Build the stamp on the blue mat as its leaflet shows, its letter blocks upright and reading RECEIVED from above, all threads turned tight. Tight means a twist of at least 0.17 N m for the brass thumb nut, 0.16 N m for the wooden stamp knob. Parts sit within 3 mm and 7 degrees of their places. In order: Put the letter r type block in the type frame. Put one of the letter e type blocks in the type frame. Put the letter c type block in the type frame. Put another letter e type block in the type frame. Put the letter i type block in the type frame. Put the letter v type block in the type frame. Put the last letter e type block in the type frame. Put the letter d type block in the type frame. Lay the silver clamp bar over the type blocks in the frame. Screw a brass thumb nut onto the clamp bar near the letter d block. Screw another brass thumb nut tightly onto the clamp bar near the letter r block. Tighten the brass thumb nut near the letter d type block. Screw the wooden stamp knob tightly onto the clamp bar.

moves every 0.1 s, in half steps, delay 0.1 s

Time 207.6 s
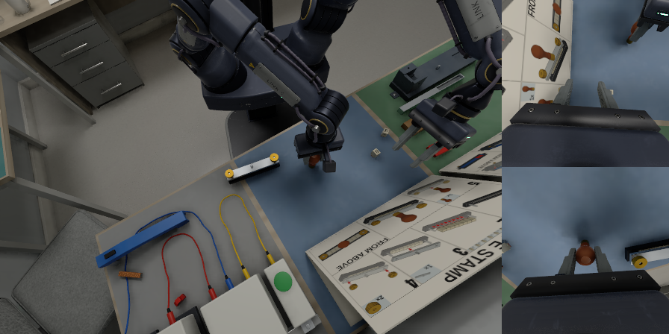C566 R526665325500600500402500483034e471566364 L577645314459585467458515590047e568557395

R498462500500496500500
R490444497498482496500
R469436490493460488500
R449436481489444485500
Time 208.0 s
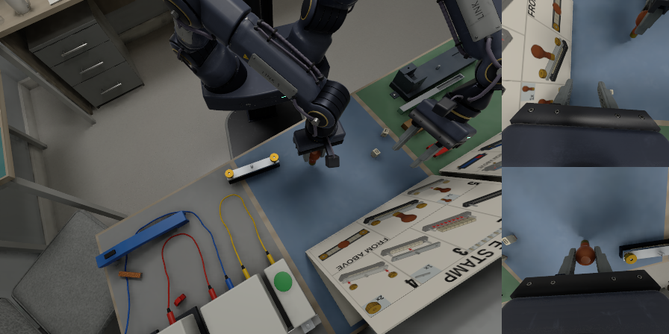C566 R525657325502600499404502473034e468564365 L577645314459585467458515590047e568557395

R434442476487438485500
R428450479487434491500
R427458483490432501500
R431466491491434509500
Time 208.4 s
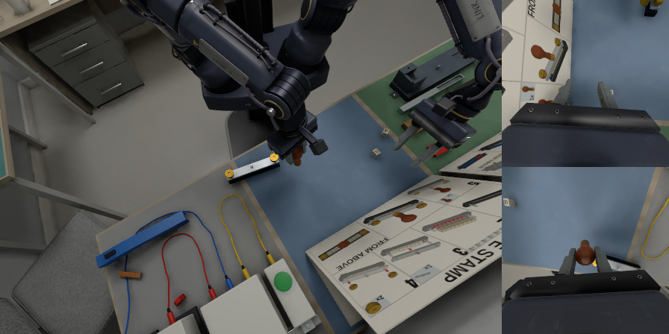C566 R509644320513599493432504427034e444556369 L577645314459585467458515590047e568557395

R434470496491436513500
R426472505493434515500 L498498502
R423476513497434514500
R423482517503434514500
